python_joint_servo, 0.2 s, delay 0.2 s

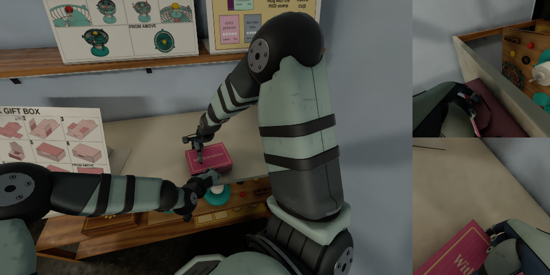R joints 148 9 -6 118 -3 -10 7, 467 -232 838, -27 23 -93, 93 -19 -32, 59, tips 13 -11 103, 13 85 105, 5 37 62, -9 33 55. L joints 114 -13 59 111 14 39 -106, 380 -216 818, 75 -22 -63, 31 95 4, 42, tips 12 -2 99, 13 -77 99, 6 -37 62, -8 -34 55. Torso joints 611. Base. Head -34 46. Camera 121 -47 1345, 58 -39 -72, -56 -83 0
right.servo_j([2.582, 0.149, -0.099, 2.062, -0.059, -0.171, 0.127])
right.gripper.move(0.059)
right.move_thumb(0.013, -0.011, 0.103)
right.move_index(0.013, 0.085, 0.105)
right.move_middle(0.005, 0.037, 0.062)
right.move_ring(-0.009, 0.033, 0.055)
left.servo_j([1.988, -0.228, 1.023, 1.934, 0.249, 0.688, -1.849])
left.gripper.move(0.042)
left.move_thumb(0.012, -0.002, 0.099)
left.move_index(0.013, -0.077, 0.099)
left.move_middle(0.006, -0.037, 0.062)
left.move_ring(-0.008, -0.034, 0.055)
torso.move(0.611)
base.move(0.000, 0.000, 0.000)
head.move(-0.592, 0.799)

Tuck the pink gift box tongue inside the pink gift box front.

right.servo_j([2.599, 0.157, -0.112, 2.017, -0.059, -0.242, 0.121])
right.gripper.move(0.054)
right.move_thumb(0.013, -0.012, 0.103)
right.move_index(0.012, 0.075, 0.106)
right.move_ring(-0.009, 0.034, 0.055)
left.servo_j([2.004, -0.225, 1.042, 1.989, 0.295, 0.734, -1.802])
left.gripper.move(0.039)
left.move_thumb(0.012, -0.002, 0.098)
left.move_index(0.012, -0.072, 0.100)
